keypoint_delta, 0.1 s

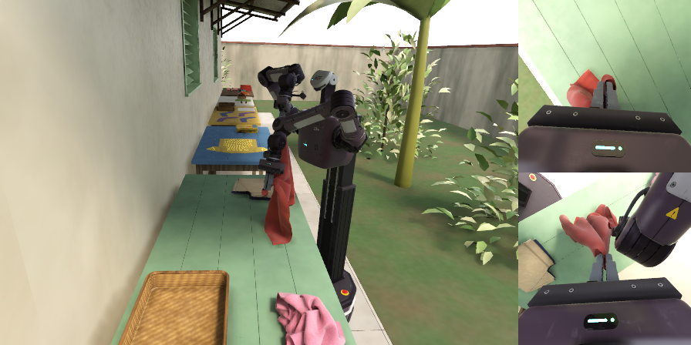R 112 317 1498, -11 93 -36, -28 -37 -88, 5. L 53 567 1334, -18 94 -29, -86 0 52, 4. Base. Camera 1625, 1 35 94, 100 -3 0

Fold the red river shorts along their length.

R500497500500499495502502503 L500501499474499516527499484 B500500500
